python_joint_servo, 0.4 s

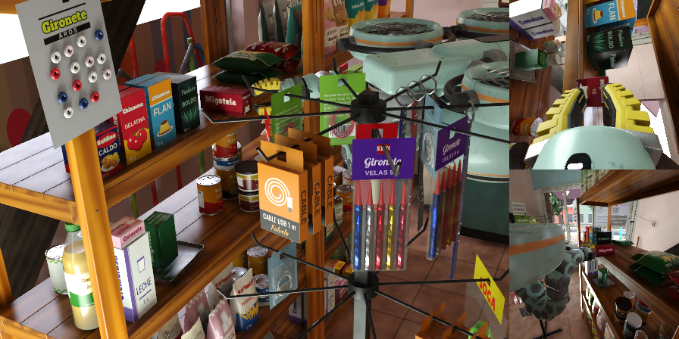R joints 87 17 4 31 90 -31 -94, 505 -286 423, 99 -3 -13, 13 -1 99, 26. Torso joints 690. Camera 889 1190 898, -22 -89 -40, -96 26 -5
arm.servo_j([1.514, 0.289, 0.066, 0.548, 1.577, -0.538, -1.641])
arm.gripper.move(0.026)
torso.move(0.690)

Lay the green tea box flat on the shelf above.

arm.servo_j([1.462, 0.314, 0.107, 0.590, 1.509, -0.554, -1.386])
arm.gripper.move(0.007)
